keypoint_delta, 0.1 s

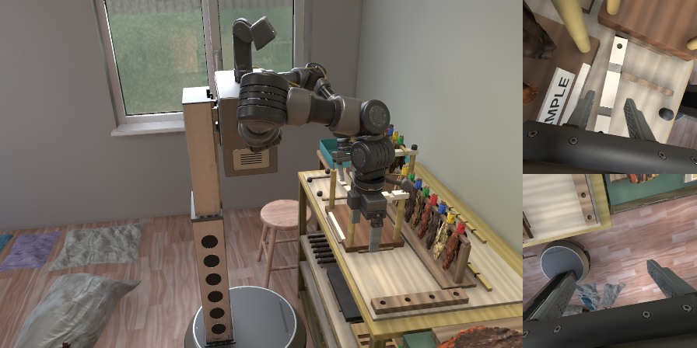R 232 596 836, 0 100 0, 14 0 -99, 110. L 351 852 1597, 10 93 -36, -96 0 -27, 46. Camera 931, -1 46 89, 100 3 0

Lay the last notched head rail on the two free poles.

R500500500 L498524501502501500502500500
